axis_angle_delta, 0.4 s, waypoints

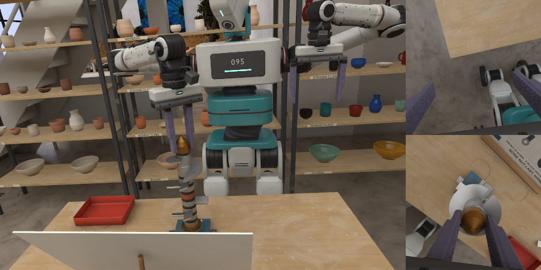R 534 -151 301, 0 0 -100, 58 -81 0, 39. L 300 249 358, 0 0 -100, 0 -100 0, 128. Base. Camera 1204 22 587, -92 -16 -35, -14 99 -8

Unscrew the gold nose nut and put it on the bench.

right position: 0.0 0.1 0.0; rotation: -0.01 -0.04 1.00 0.6; gripper: 5.2
left position: 0.0 -0.1 0.0
base: 0.0 0.0 0.0
